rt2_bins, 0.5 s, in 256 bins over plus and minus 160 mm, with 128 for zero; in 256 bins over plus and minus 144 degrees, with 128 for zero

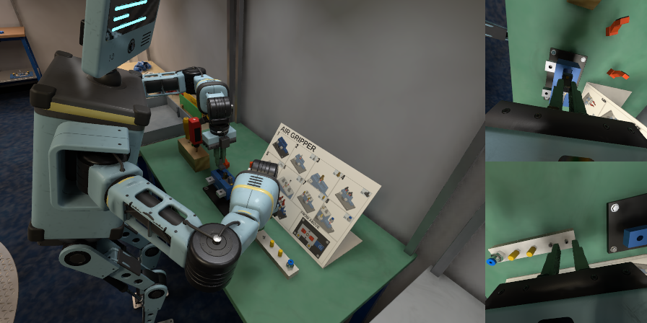R 442 -299 909, -1 1 -100, -22 98 1, 23. L 391 -47 1002, 0 -1 -100, 98 22 0, 11. Base. Camera 165 -822 1578, 31 75 -58, 93 -36 3

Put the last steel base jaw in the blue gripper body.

0 128 128 128 128 128 128 201 129 125 110 128 128 128 255 128 128 128
